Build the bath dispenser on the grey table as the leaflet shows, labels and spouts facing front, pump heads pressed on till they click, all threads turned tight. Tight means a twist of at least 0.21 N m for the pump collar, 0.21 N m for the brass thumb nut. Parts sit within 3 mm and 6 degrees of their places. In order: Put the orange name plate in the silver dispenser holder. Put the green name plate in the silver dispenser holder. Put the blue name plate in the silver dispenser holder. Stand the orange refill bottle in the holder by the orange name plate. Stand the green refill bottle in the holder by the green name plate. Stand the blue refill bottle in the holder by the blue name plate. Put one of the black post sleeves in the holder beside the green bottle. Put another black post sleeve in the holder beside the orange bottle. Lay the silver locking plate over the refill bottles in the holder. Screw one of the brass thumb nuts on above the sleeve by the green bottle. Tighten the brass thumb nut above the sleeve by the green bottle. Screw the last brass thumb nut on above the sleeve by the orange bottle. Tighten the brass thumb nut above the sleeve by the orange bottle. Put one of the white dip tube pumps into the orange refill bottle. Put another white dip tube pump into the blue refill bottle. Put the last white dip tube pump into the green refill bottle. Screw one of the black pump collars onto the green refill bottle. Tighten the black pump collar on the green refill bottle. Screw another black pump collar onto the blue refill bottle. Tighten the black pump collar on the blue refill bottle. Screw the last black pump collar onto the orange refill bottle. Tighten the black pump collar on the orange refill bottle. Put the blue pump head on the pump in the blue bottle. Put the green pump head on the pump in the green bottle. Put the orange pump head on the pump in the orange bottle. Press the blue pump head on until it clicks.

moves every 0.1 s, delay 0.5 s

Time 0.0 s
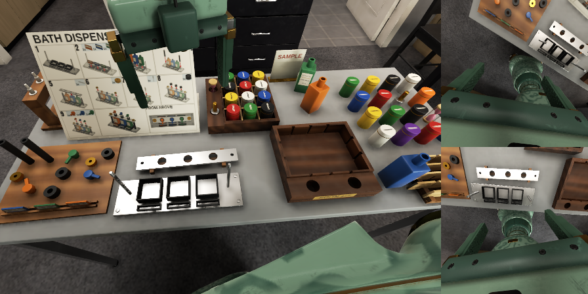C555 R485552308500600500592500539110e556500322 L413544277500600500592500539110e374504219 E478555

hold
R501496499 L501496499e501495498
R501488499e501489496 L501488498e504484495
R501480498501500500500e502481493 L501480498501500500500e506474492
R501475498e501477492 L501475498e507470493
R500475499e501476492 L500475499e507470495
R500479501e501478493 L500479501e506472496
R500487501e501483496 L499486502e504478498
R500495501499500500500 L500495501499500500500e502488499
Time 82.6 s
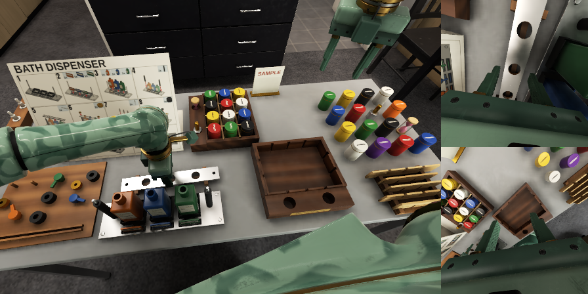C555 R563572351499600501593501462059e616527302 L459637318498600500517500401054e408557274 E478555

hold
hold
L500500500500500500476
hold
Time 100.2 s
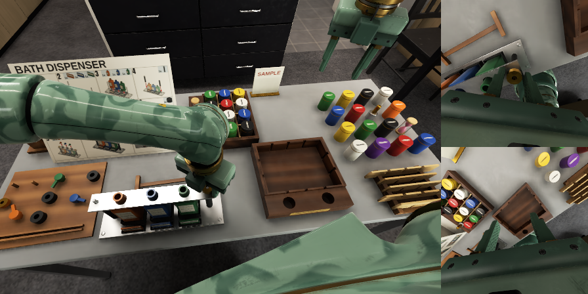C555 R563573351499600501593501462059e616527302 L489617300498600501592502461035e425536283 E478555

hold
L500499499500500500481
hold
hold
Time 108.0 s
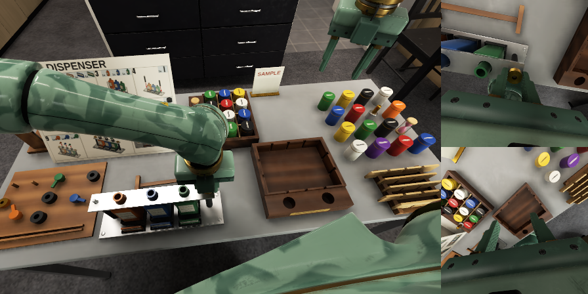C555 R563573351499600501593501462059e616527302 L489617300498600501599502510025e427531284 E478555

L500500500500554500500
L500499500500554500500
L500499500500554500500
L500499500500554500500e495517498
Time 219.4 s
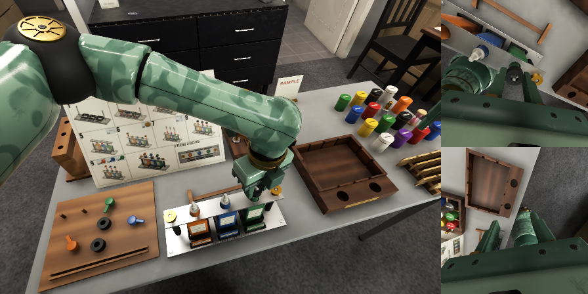C551 R603574317499600501572501430059e634529251 L517612308499600500586501551031e450533306 E500551

hold
L500501500500523500500e497512501
L500501500500546500500
L500501500500557499500
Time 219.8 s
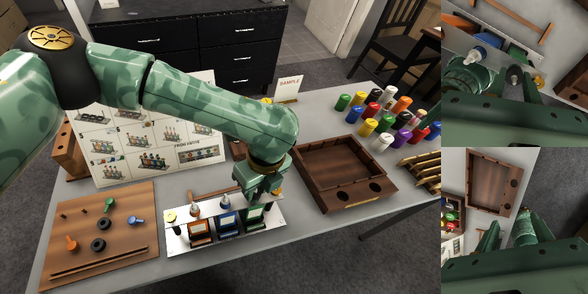C551 R603574317499600501572501430059e634529251 L517614308499600500586501551031e450535306 E500551

L500501500500557499500
L499501500500558499500
L500501500500558499500
L500501500500558499500
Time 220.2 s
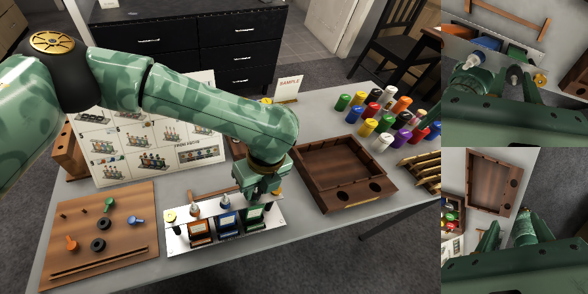C551 R603574317499600501572501430059e634529251 L517614308499600500595501532031e450536306 E500551

L500501500501558499500
L500501499501557499500
L500501499500557499500e498519497
L500500500500558499500
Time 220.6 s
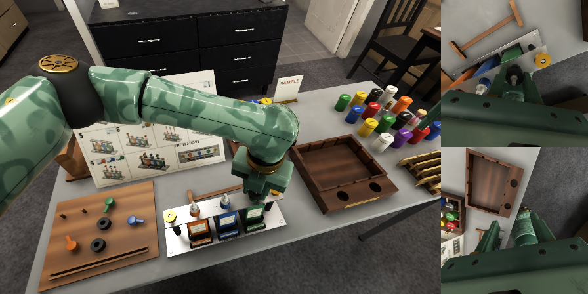C551 R603574317499600501572501430059e634529251 L517615308499600500588501452031e448543307 E500551

L500500500500558499500
L500500500500557499500
L500500499500557499500e500517496
L500500499501557499500
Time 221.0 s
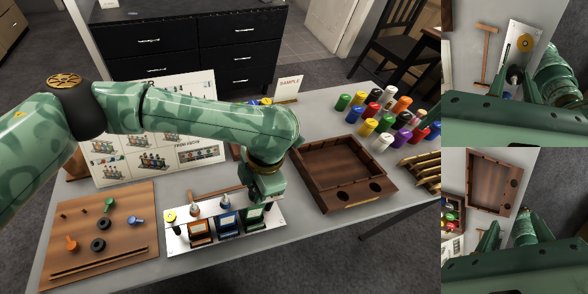C551 R603574317499600501572501430059e634529251 L517615308499600500524501403031e446549306 E500551

L500500499501557499500
L500500500501557499500
L500500500500557499500e501516495
L500500500500557499500
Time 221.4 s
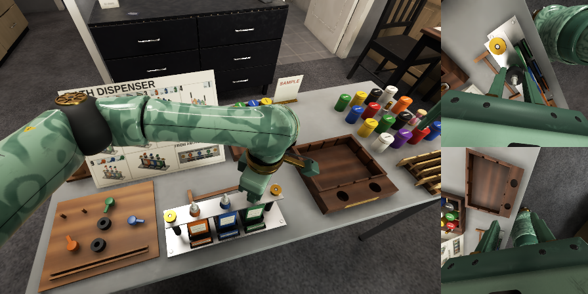C551 R603574317499600501572501430059e634529251 L517615308499600499444499417031e446556305 E500551

L500500500501557499500
L500500500501557499500
L500500500501557499500e502516493
L500500500501557499500
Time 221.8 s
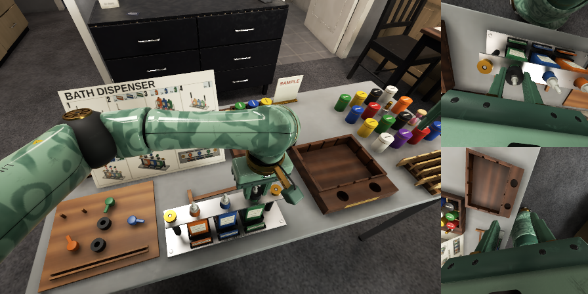C551 R603574317499600501572501430059e634529251 L517615308499600500401499486031e446562303 E500551

L500500500500557499500
L500500500500557499500e503514492
L499500500500553499500
L499500500500534499500
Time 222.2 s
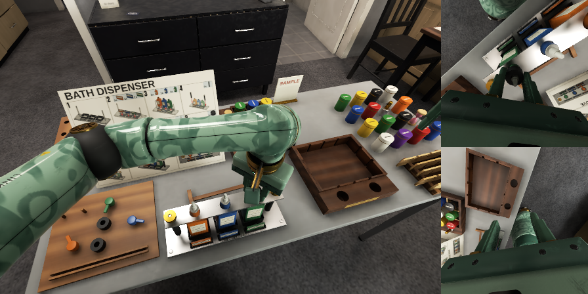C551 R603574317499600501572501430059e634529251 L517615308499600499423499563031e447568301 E500551

hold
L499499500500502500500
hold
L499499500500500500510
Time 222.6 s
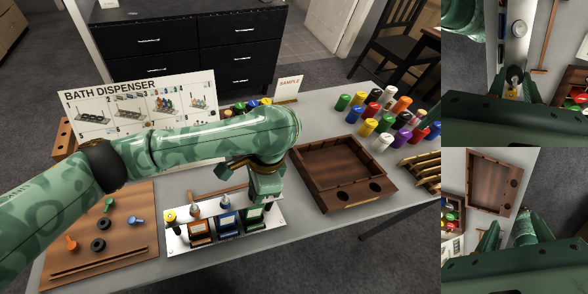C551 R603574317499600501572501430059e634529251 L517616308499600500495500600031e448574298 E500551

L499499500500500500509
hold
hold
L500500499500496500500
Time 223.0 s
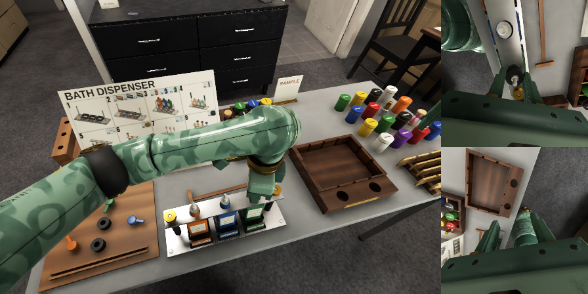C551 R603574317499600501572501430059e634529251 L517616308499600500515501599031e448576297 E500551

L500500499500477500500
L500500500500457500500e498492505
L500500500500447501500
L500500499499445501500
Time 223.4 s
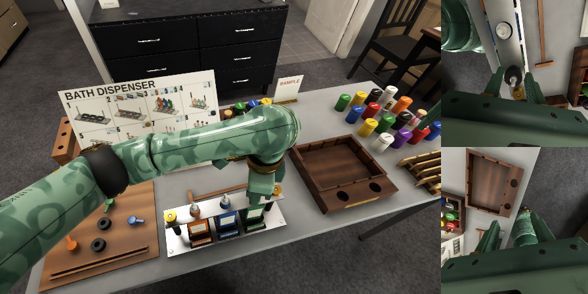C551 R603574317499600501572501430059e634529251 L517616308499600500515501599040e448576297 E500551

L500499499499444500500
L500499499500445500500e498489505
L500499500500445501500
L500500500500445501500
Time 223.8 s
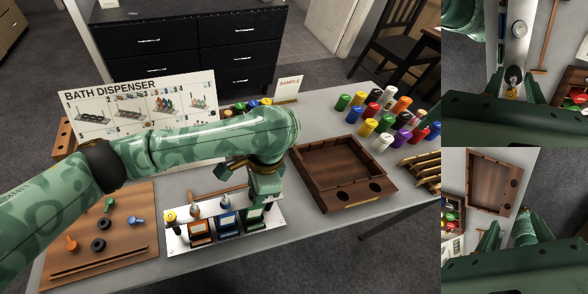C551 R603574317499600501572501430059e634529251 L517616308499600500474500597040e448574298 E500551

L500500499499445501500
L500499499499445500500e498489504
L499499500500445500500
L499500499500445501500
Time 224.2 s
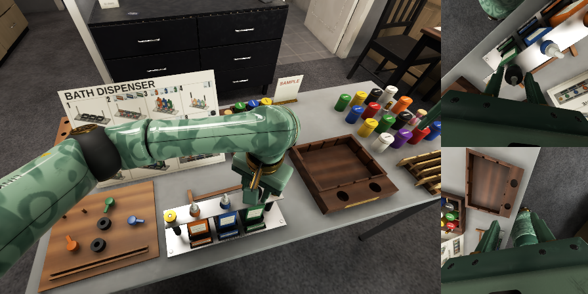C551 R603574317499600501572501430059e634529251 L517616308499600500412499548040e446568301 E500551

L500500499499445501500
L500499499499444501500
L500499500500445501500e500488503
L500499500500445501500
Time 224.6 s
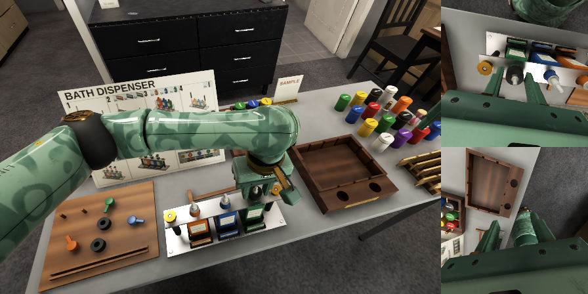C551 R603574317499600501572501430059e634529251 L517616308499600500405499470040e446563303 E500551

L500500499500445500500
L500500499500445500500
L499500500499445500500
L499499500499445501500
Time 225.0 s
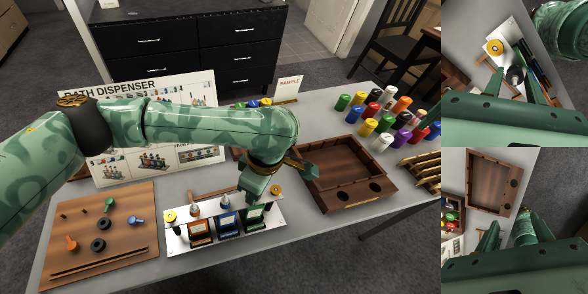C551 R603574317499600501572501430059e634529251 L517616308499600500456499410040e446557305 E500551

L500499500500445501500e503487501
L500499499500445501500
L500500499500445500500
L500500499500444500500
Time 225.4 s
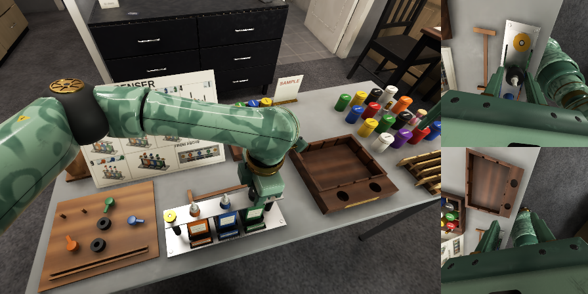C551 R603574317499600501572501430059e634529251 L517616308499600500533501406040e446551306 E500551

L500499499499445500500
L499499500499449500500
L499500500500467501500
hold
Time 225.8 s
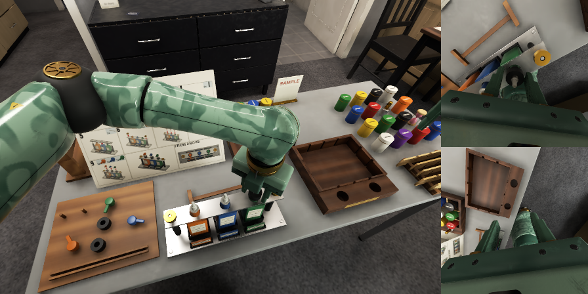C551 R603574317499600501572501430059e634529251 L517616308499600500591501459040e448545306 E500551

L500499499500498500500
hold
L500499500
L500500500500501500480
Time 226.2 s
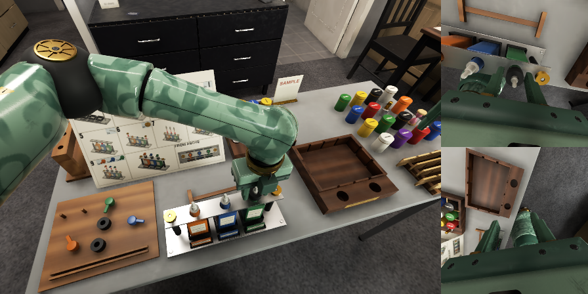C551 R603574317499600501572501430059e634529251 L517616308499600500595501532040e449538306 E500551

hold
L500500499500500500500
hold
L500500500500504500500
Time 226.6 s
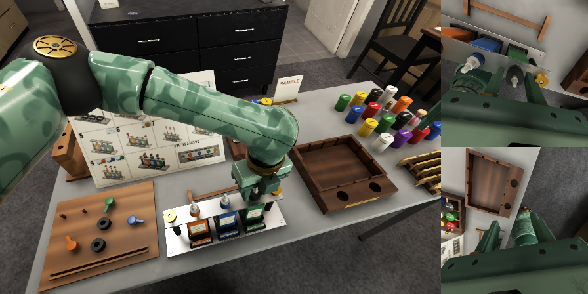C551 R603574317499600501572501430059e634529251 L517616308499600500593501537040e450537306 E500551

L500500500500522499500
L500500500500542499500
L500500499500553499500
L500500499500556499500
L500500499500556499500e494519499
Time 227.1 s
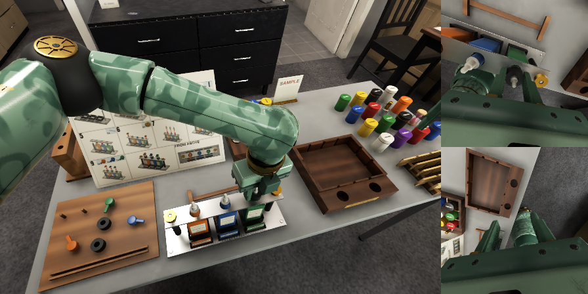C551 R603574317499600501572501430059e634529251 L517616308499600500593501537030e450537306 E500551

L500500499500555499500
L500499500500555499500
L500499500500556499500
L500499500499555499500
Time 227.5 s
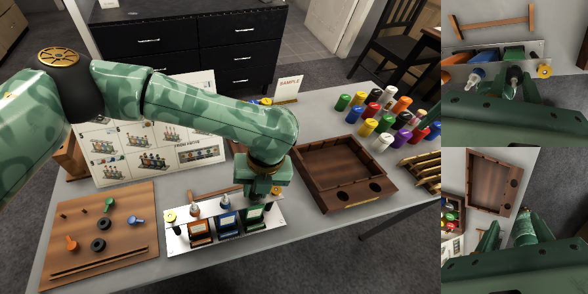C551 R603574317499600501572501430059e634529251 L517616308499600500599501487030e449541306 E500551

L500499500499555499500
L500499499499556499500e497518497
L500499499500556499500
L500499500500555499500
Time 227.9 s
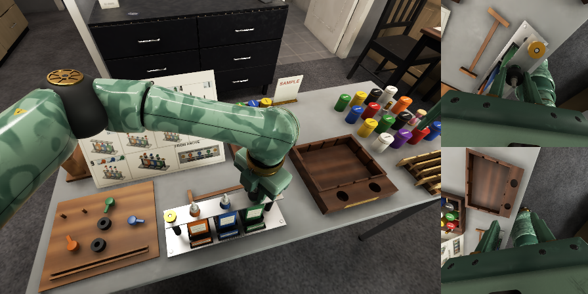C551 R603574317499600501572501430059e634529251 L517616308499600501558501419030e447549306 E500551

L500499500499555499500
L499499500500556499500
L499499500500556499500e499515496
L499499500500555499500
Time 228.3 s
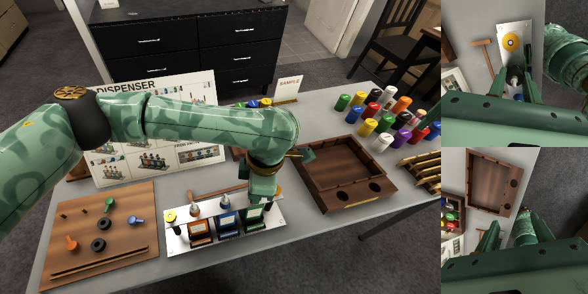C551 R603574317499600501572501430059e634529251 L517616308499600500482500402030e446555305 E500551

L500499500500555499500
L500499500500555500500
L500499500500556499500e502514494
L500499500500556499500
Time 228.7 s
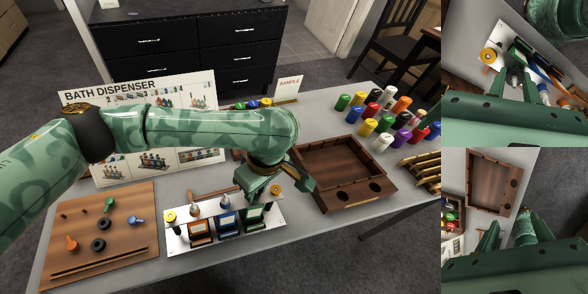C551 R603574317499600501572501430059e634529251 L517616308499600500416499445030e446560304 E500551

L500499500501556500500
L500498500501555499500e503513494
L500498500500555499500
L500498500501556500500
